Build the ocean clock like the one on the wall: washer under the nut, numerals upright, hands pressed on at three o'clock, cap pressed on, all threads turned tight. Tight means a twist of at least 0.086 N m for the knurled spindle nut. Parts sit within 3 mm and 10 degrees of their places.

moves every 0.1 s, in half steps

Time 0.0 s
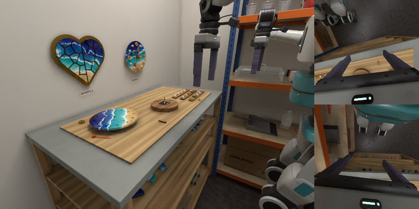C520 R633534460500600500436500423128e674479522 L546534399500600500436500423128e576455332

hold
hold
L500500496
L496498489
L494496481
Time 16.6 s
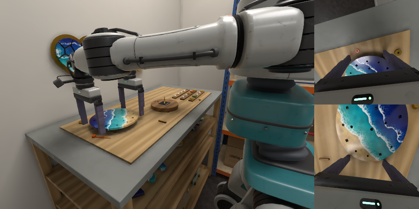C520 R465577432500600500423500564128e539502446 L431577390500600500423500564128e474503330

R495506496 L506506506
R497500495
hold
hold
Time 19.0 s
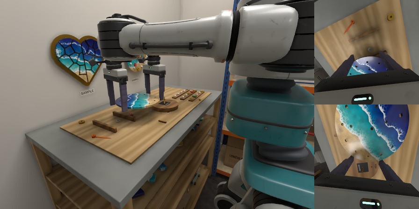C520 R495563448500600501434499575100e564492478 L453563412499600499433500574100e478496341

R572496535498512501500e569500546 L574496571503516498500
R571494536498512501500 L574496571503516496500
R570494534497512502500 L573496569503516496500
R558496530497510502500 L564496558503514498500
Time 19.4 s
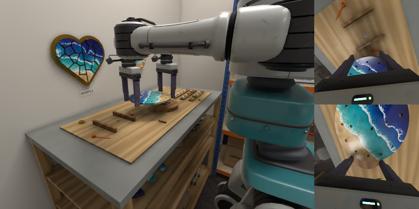C520 R513563458500600501443500582100e580492487 L468563427499600499442501581100e484496353

R541496521498508501500 L553496546503510498500
R521494509 L534498529
hold
L512498509503504498500
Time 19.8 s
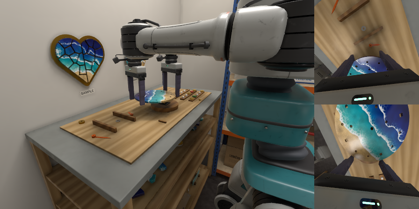C520 R518563461501600501445500584100e587493490 L472563430499600499444500583100e487496357

hold
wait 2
B500500499
B500500496
B500500493
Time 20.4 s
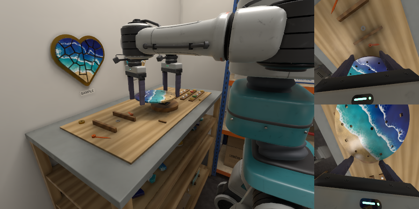C520 R519563461501600501446500584100e587493490 L473563431499600499444500583100e487496358

B500500490
B500500488
B500500486
B500500485
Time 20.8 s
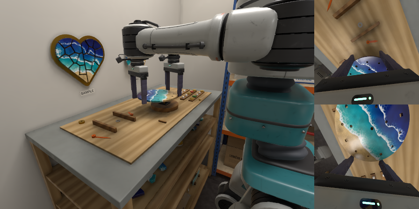C520 R522563464501600501449500586100e592493490 L475563435499600499447500585100e487496361

B500500484
B500500484
B500500484
B500500484
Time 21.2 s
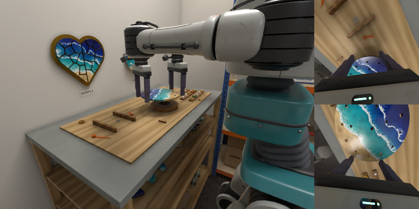C520 R528563467501600501453500588100e598493489 L479563441499600499452500587100e487496366

B500500486
B500500488
B500500489
B500500491
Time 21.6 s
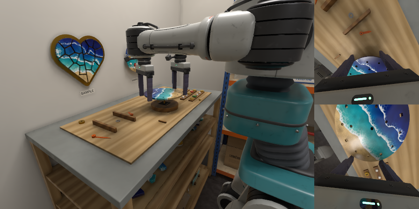C520 R532563469501600501456500590100e604493489 L482563444499600499455500589100e488496370

B500500494
hold
hold
R491506496 L512508505
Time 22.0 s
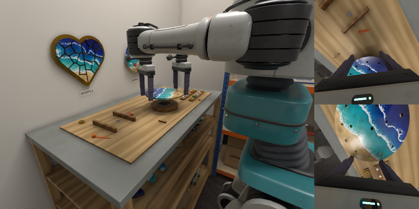C520 R533563470501600501457500590100e605493489 L484563446499600499456500590100e488496371

R491514496 L512516505
R491512496 L512512505501502497500
hold
hold
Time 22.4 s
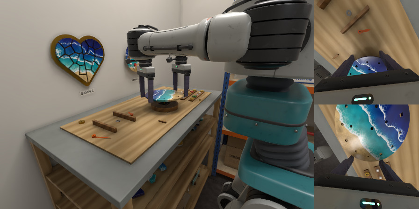C520 R533565470501600501457500590100e605494489 L484565446499600499456500590100e488497371

hold
R492506490 L514508504
R493516488 L513520502503504496500
R494522490 L513526502
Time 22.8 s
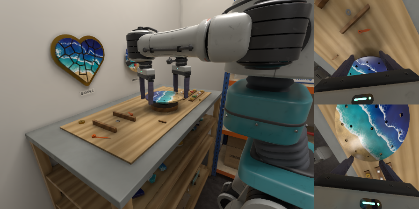C520 R533568469501600501458500591100e605495489 L484568445499600499456500590100e488498371

R493524492497500504500 L512526505
R493526495 L513524507
R491524496 L513524507
R491524496 L513526507
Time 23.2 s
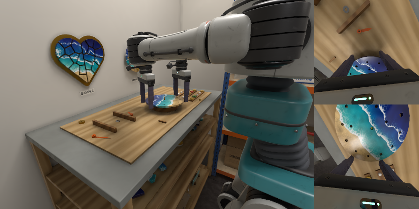C520 R534574469501600500458500591100e605497489 L484574445499600499456501590100e488502371

R493522495 L512524505
R493512495 L513512507
hold
L513500507
hold
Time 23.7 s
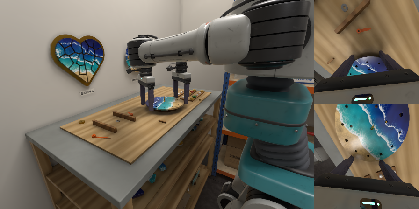C520 R534577469501600500458500591100e605499489 L484577445499600499457500590100e488503371

L512498505
R494498497 L506498503
R498498501 L499498498501500497500
R510498506 L489498492
